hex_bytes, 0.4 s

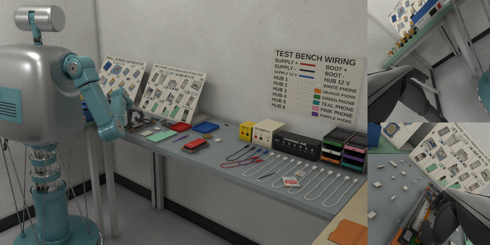R -266 728 1885, 1 100 2, 69 -2 73, 18, tips 16 23 105, 17 70 106, 6 44 75. L -931 823 1855, 0 100 0, -44 0 -90, 96, tips 15 12 123, 21 -106 124, 4 -106 125. Base. Camera 1543, 0 36 93, 100 1 0

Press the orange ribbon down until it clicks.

7F98097B0800800800C108077DC80580282C80D800800800800800800800800800000800800800800800800800800800800800800
